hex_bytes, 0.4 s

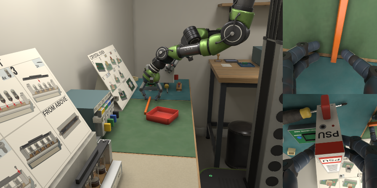R 151 300 1371, -53 85 6, -14 -2 -99, 28, tips 0 -23 145, 12 23 146, -12 23 146. L 44 419 1220, 0 100 0, -99 0 11, 37, tips 0 29 145, 12 -25 146, -12 -26 146. Base. Camera 1286, -1 31 95, 100 2 0

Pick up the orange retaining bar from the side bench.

800800800800800800E5480080080080080080080080080090281F73B800800800B64800800800800800800800800800800800800
